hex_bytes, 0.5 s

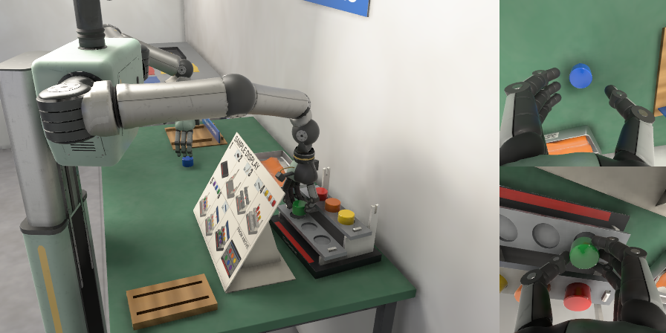R 158 701 1220, 0 100 0, -62 0 78, 40, tips 0 -27 145, 23 22 145, 0 30 147, -23 20 145. L -241 727 1702, 0 100 0, 11 0 99, 70, tips 0 45 145, 23 -42 147, 0 -43 147, -23 -43 146. Base. Camera 1617, 0 43 90, 100 -1 0

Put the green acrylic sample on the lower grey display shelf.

82383184D800800800CE0800800800800800800800800800800800800800800800800800800717800800800800800800800800800800800800800800800
